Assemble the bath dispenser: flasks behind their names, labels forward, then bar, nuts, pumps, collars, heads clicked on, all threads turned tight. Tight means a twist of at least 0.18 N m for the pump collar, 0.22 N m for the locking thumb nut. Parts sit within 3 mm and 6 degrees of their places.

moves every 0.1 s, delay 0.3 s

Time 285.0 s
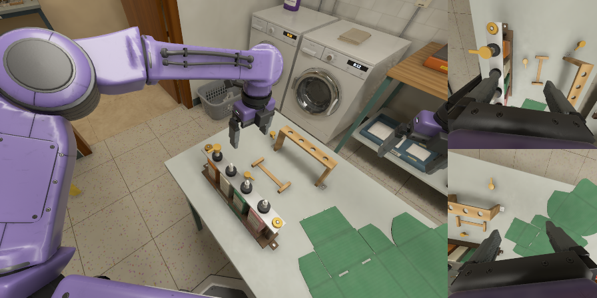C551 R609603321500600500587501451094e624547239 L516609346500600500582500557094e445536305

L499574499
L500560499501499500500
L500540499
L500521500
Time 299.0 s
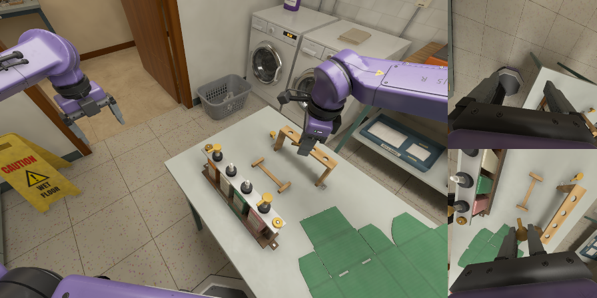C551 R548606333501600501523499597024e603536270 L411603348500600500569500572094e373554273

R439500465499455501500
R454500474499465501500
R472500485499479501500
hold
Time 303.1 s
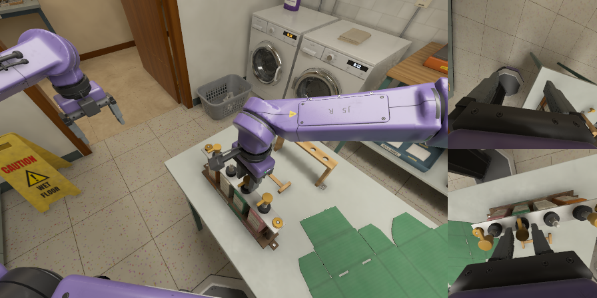C551 R512618315500600500442500581038e586537284 L411603348500600500569500572094e373554273

R500467499500500500516
R500473499e500487490
R500482500
hold
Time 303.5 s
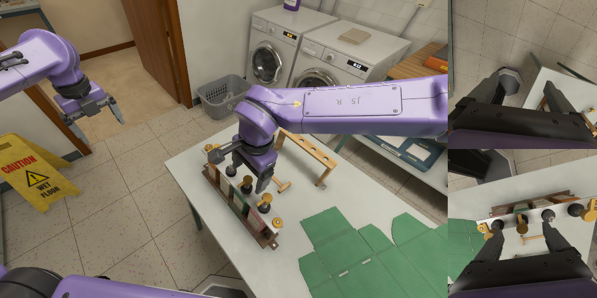C551 R512612315500600500442500581080e586534282 L411603348500600500569500572094e373554273

hold
hold
hold
B500500497
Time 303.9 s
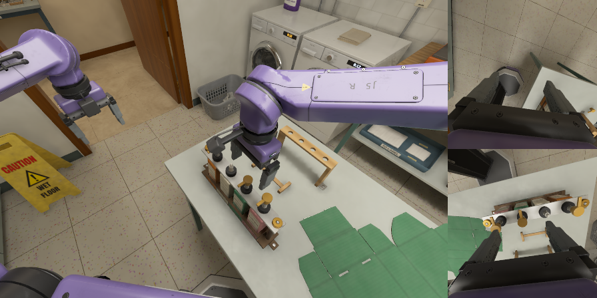C551 R512604316500600500442500581094e586531279 L411603348500600500569500572094e373554273

B501500489
B502500476
L502500501 B504500462
R502501500 B505500449
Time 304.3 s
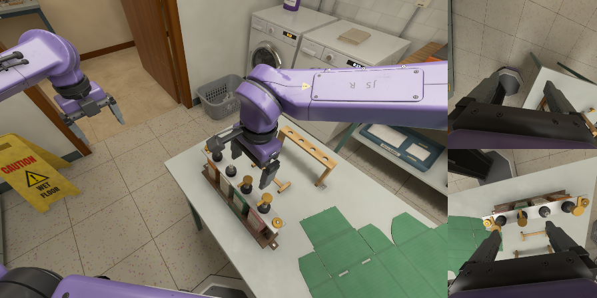C551 R512603316500600500442500581094e586531279 L411603348500600500569500572094e373554273

R503501500 B506500438
B507500429
L502499500 B508499422
B509499417
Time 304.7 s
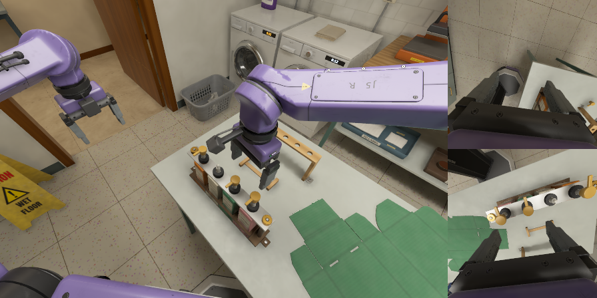C551 R513604315500600500442500581094e585531281 L411603348500600500569500572094e372554270

R501500500 B509499413
B509499413
B509499414
B509499419
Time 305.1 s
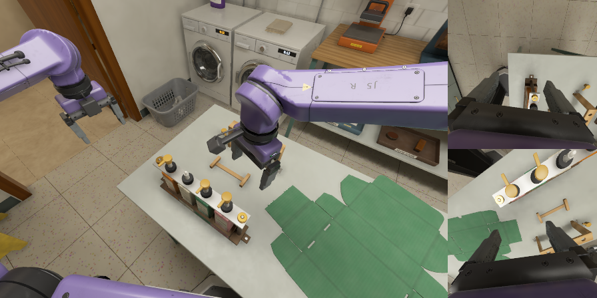C551 R513604315500600500442500581094e585531281 L412603348500600500569500572094e371554270

R500499499 B508500426
B507500434
B506500444
L499500499 B505500456
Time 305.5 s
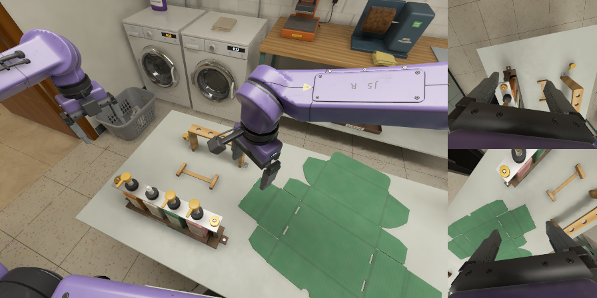C551 R513604315500600500442500581094e585531281 L412603348500600500569500572094e371554270

R499500500 L499500499 B504500469
B503500483
R497500500 L497500498
hold
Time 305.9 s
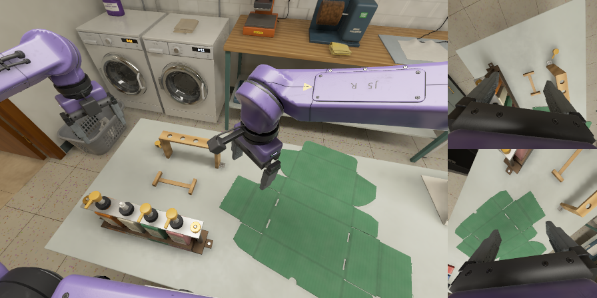C551 R513604315500600500442500581094e585531280 L411603348500600500569500572094e372554272

hold
hold
hold
hold
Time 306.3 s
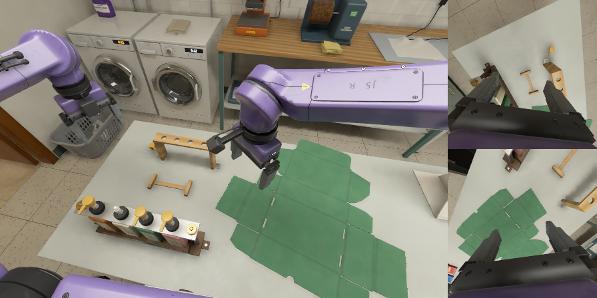C551 R512604316500600500442500581094e586531279 L411603348500600500569500572094e373554273

R513500501500507500500 L504500512
R528500501500514500500 L508501525500499500500
R551499503500526500500 L514506545500498500500
R569499505500534500500 L520514559500497500500
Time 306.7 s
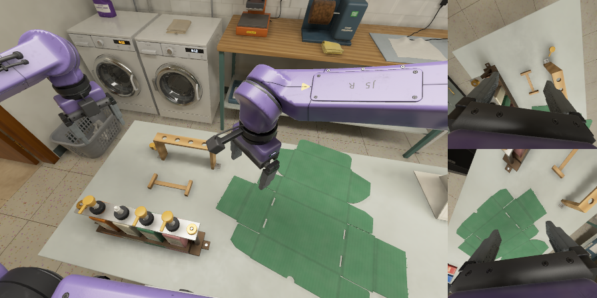C551 R512604315500600500442500581094e586531279 L411603348500600500569500572094e372554273

R582499506500541500500 L522530565500496500500
R587500505500544500500 L522545562501496500500
R587499504500545500500 L517561550501496500500e536521546
R586499504500545500500 L512571538502497500500e528529537
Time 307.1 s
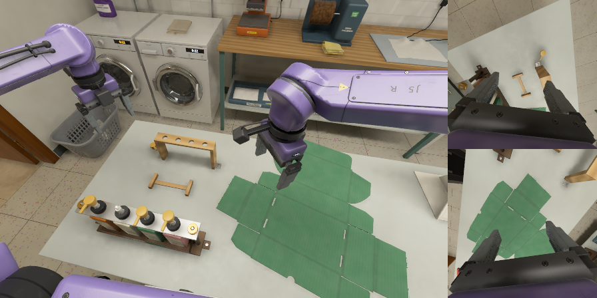C551 R526603317500600500462500593094e596532274 L415604359500600499568500573094e381548283

R586498504499545499500 L506577525502497500500e520534530
R587499505499546499500 L504577517502497500500e516533523
R588499505499546499500 L502565511e512529517
R588499505500545499500 L502549508501498500500
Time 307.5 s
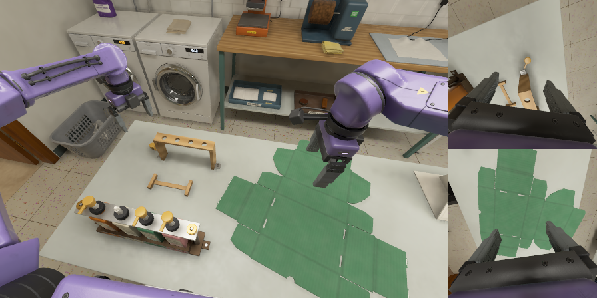C551 R557603318499600501518500598094e612537258 L421625378500600499564501576094e394552299

R587499504500544499500 L502529505
R583499503500542499500
R569499502500536499500
R552499502500527499500
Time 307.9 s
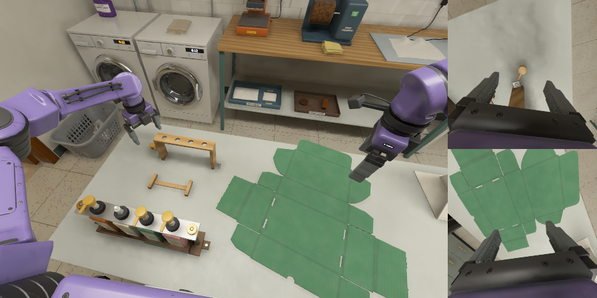C551 R582603320499600500559501581094e622544245 L422644382500600499563500578094e399562306

R531499502500516498500
hold
R505499501
hold
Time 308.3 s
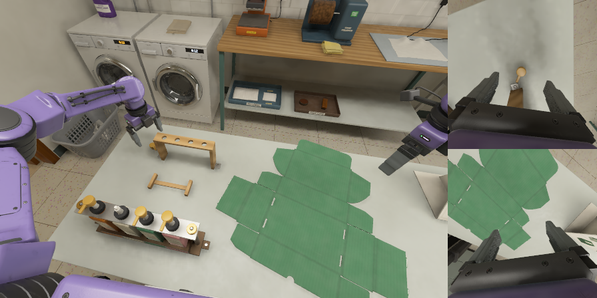C551 R607603321499600501588501547094e625550239 L422647383500600500562500578094e399564307

R501499500500500500500
hold
hold
L499510500500500500464
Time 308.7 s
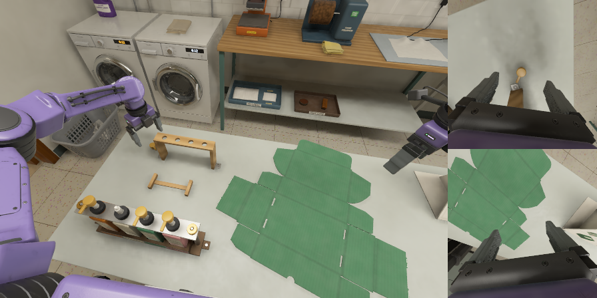C551 R609603321500600500590500543094e626550239 L422647382500600500562500578094e400563307

L499520499500500500460
L498531499500500500462
L499535499
L498534499
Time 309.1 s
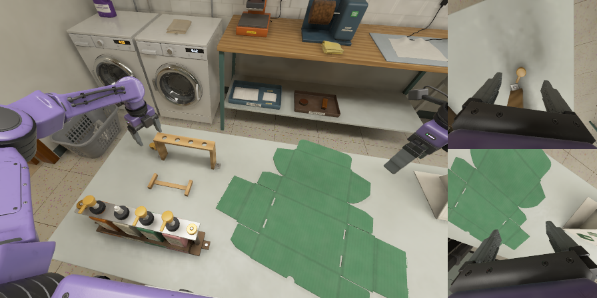C551 R610603321500600500590500543094e626550239 L422648383500600500562500578067e400564307

L499528499
L499518500
hold
hold
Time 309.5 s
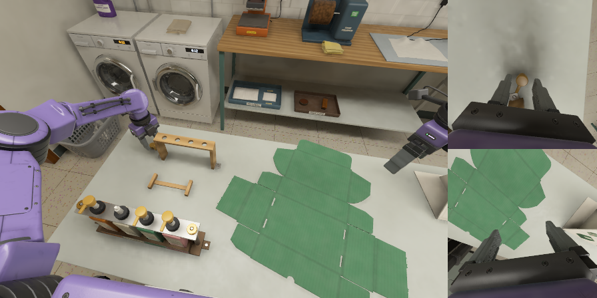C551 R610603321500600500590500543094e626550239 L421659382500600500562500578045e401568308

L501500500500499500460
L500500500500499500460
L500500500500500500460
L500500500500500500490
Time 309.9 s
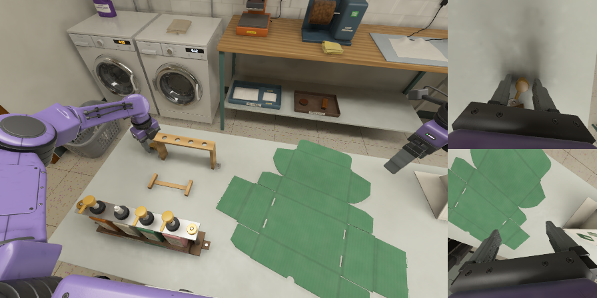C551 R610603321500600500590500543094e626550239 L421663382500600500562500578045e402571309

L500500499500500500490
L500500499500500500490
hold
L500500500
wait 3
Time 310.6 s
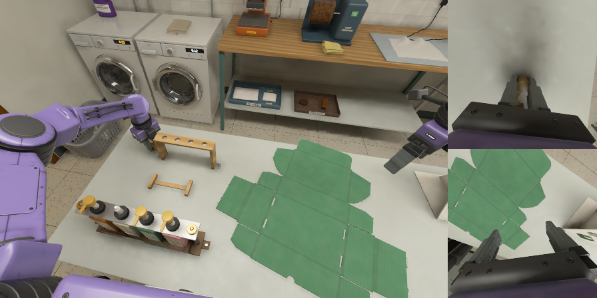C551 R610603321500600500590500543094e626550239 L421663382500600500562500579024e402571309

hold
L500491500
L500481500
L500469500e492486494
R500500499 L500462500e492483493
L500462500e493484494
L500468500e495486495
L500480499
